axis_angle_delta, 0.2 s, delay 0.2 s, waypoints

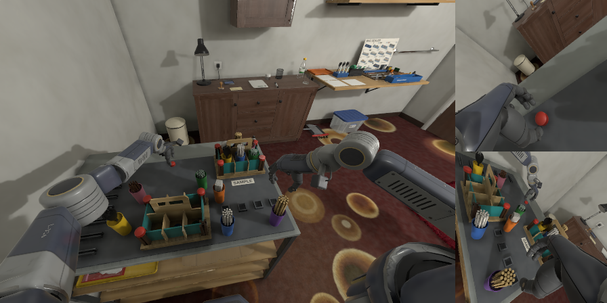R 408 -245 210, 0 0 -100, 78 63 0, 42, tips 15 18 124, 24 75 125, 6 76 125, -10 40 66, -21 40 59. L 758 182 51, 0 0 -100, -100 0 0, 44, tips 15 -17 124, 24 -76 125, 6 -76 125, -10 -40 66, -22 -39 59. Base. Camera 117 -15 647, 73 -12 -67, -16 -99 0

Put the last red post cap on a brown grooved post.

right position: 0.0 0.0 0.0; rotation: 0.21 0.30 -0.93 0.2; gripper: 4.3; thumb: 0.0 -0.1 0.0; middle: 0.0 0.0 0.0; ring: 0.0 0.0 0.0; little: 0.0 0.0 0.0
left position: 0.0 -0.2 -2.8; rotation: 0.41 -0.90 0.11 0.4; thumb: 0.0 0.0 0.0; index: 0.0 0.0 0.0; ring: 0.0 0.0 0.0; little: 0.0 0.0 0.0
base: 0.0 0.0 0.0
